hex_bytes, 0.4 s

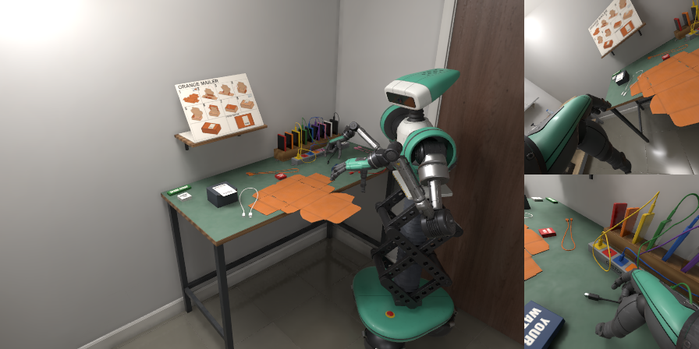R 396 876 2137, -20 91 -37, -88 0 48, 48, tips 16 4 125, 15 89 125, 6 44 74, -10 40 66, -21 39 60. L 304 635 1275, -23 96 15, 82 27 -51, 96, tips 15 12 123, 21 -106 124, 4 -106 125, -13 -107 122, -28 -104 102. Base. Camera 1763, -2 42 91, 100 4 0

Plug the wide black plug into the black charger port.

84E81B7D3845863775BC78028C4801800731802800800800800800800800800800800800800800800800000800800800800800800800800800800800800800800800800800800
